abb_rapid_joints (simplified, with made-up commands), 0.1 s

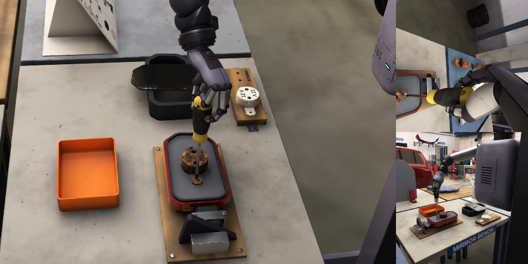R joints 114 36 60 100 144 49 87, 456 16 233, 26 16 -95, -56 83 -1, 26, tips 11 17 104, 19 55 105, 5 56 105, -8 36 46. Torso joints 809. Base. Camera 665 871 969, -17 -73 -67, -98 18 6
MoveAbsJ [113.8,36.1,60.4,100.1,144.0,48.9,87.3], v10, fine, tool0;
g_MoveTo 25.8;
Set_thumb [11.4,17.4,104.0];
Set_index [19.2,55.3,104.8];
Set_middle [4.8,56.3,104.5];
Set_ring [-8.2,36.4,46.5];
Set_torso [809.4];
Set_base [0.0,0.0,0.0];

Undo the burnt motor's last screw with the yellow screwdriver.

MoveAbsJ [105.5,28.0,67.1,83.9,146.3,73.8,61.1], v800, fine, tool0;
g_MoveTo 10.8;
Set_thumb [14.7,44.3,95.1];
Set_index [17.6,41.5,100.1];
Set_middle [4.9,43.7,99.7];
Set_ring [-8.2,36.5,46.4];
